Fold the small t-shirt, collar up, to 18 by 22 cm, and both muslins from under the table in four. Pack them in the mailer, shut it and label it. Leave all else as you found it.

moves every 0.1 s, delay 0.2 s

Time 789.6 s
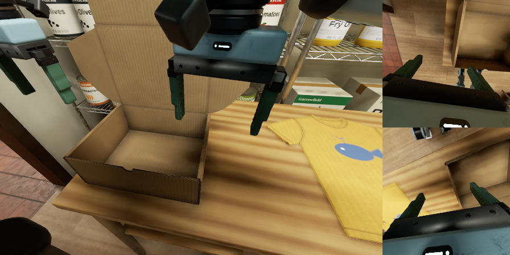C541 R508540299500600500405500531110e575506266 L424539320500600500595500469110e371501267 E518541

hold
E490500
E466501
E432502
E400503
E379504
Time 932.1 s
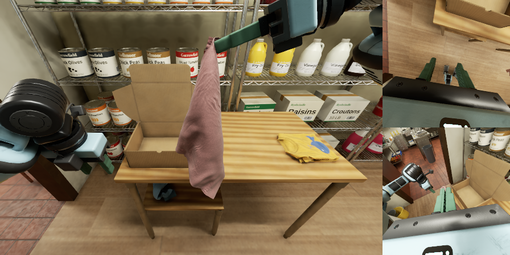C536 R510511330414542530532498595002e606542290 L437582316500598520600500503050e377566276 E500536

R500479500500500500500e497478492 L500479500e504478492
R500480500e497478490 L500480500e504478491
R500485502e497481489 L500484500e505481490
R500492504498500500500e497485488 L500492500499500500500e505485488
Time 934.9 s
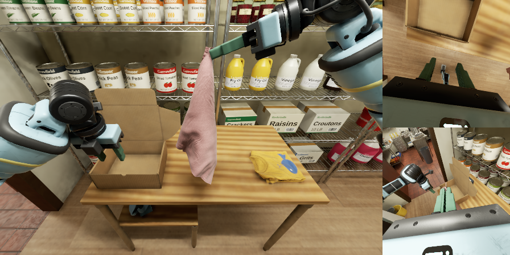C536 R510518346414542529532500595002e605548300 L437589331500598518600500503050e383573286 E500536

B524468500
B522470500
B520473501
B518477501
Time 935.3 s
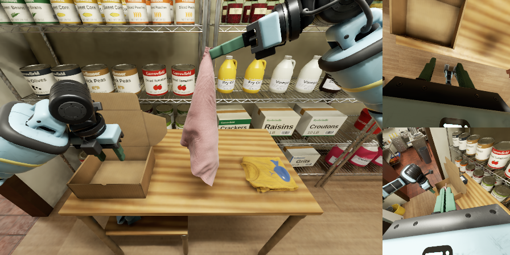C536 R510518346414542529532500595002e604548300 L437589331500598518600500503050e382573285 E500536

B515481500
B512485500
B508489500
B505494500
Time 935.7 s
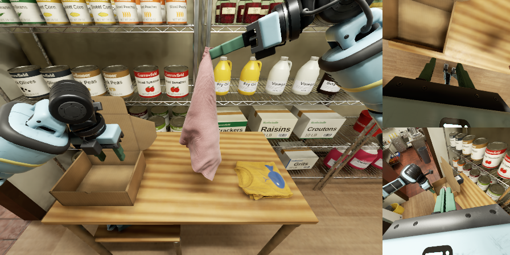C536 R510518346414542529532500595002e603548299 L436589331500598518600500503050e381573285 E500536

hold
hold
hold
hold
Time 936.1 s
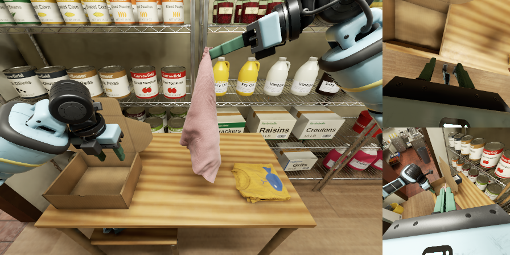C536 R510518346414542529532500595002e603548299 L437589331500598518600500503050e381573284 E500536

hold
hold
hold
hold
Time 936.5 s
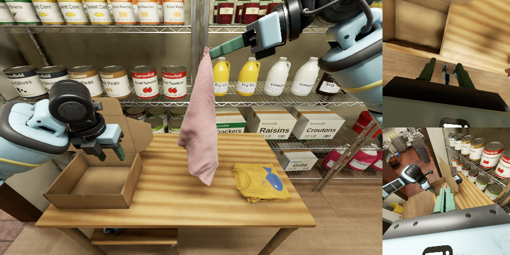C536 R510518346414542529532500595002e603548299 L437589331500598519600500503050e381573284 E500536

hold
hold
hold
hold
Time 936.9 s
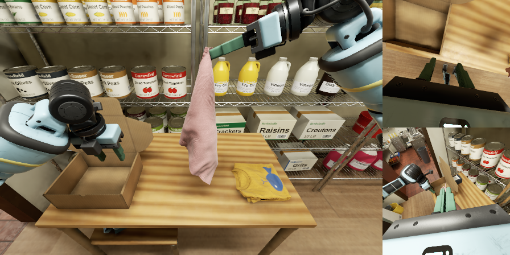C536 R510518346414542529532500595002e603548299 L437589331500598519600500503050e381573284 E500536

hold
hold
hold
hold
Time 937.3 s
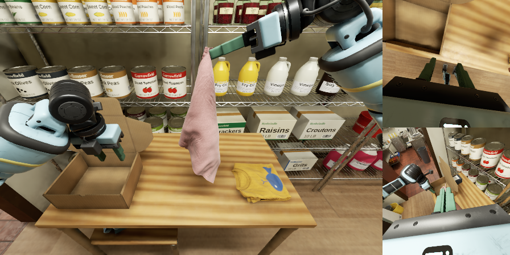C536 R510518346414542529532500595002e603548299 L437589331500598519600500503050e381573284 E500536

hold
hold
hold
hold
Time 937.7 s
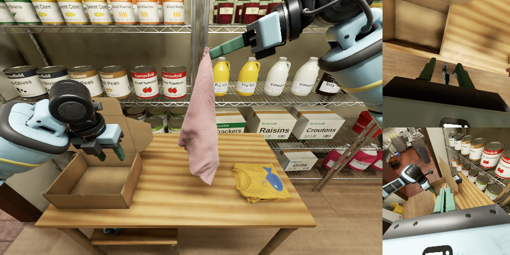C536 R510518346414542529532500595002e603548299 L437589331500598519600500503050e381573284 E500536

hold
hold
hold
hold
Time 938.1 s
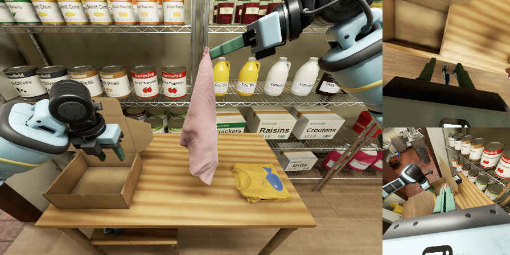C536 R510518346414542529532500595002e603548299 L437589331500598519600500503050e381573284 E500536

hold
hold
hold
hold
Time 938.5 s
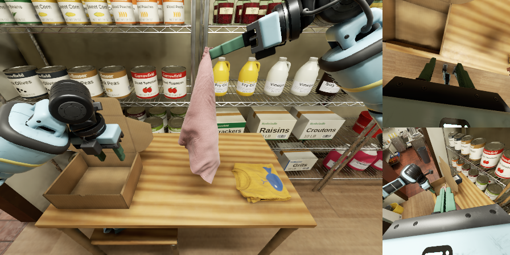C536 R510518346414542529532500595002e603548299 L437589331500598519600500503050e381573284 E500536

hold
hold
hold
hold
